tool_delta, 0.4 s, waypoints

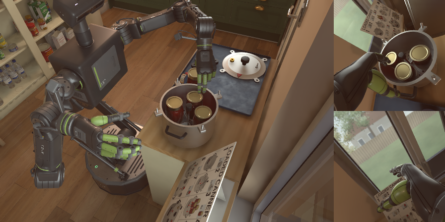R -113 486 355, 92 25 29, 35 -20 -92, 96, tips 15 -12 123, 21 106 124, 4 106 125, -13 107 122, -28 104 102. L 110 693 735, 1 100 -1, -2 1 100, 84, tips 15 3 125, 24 -97 126, 7 -96 126, -10 -40 66, -21 -39 59. Base. Camera 898, -3 77 64, 100 4 0

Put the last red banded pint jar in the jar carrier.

R500500500 L503625506499500455501t500500500i500499500m500499499r500500499l499500500 B500500500
